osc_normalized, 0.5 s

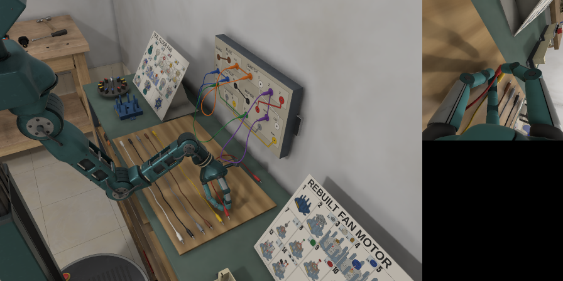R 523 -222 885, -1 -75 -66, -87 -32 38, 11, tips 0 -5 153, 23 13 153, -8 5 155. Base. Camera 121 -834 1766, 38 67 -63, 88 -48 2

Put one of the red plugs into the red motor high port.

[0.000, -0.001, 0.013, -0.241, 0.006, -0.002, 0.99, 0.000, 0.000, 0.000, -0.044, -0.025, 0.000, 0.000, 0.000, 0.000, 0.000, 0.000, 0.000]
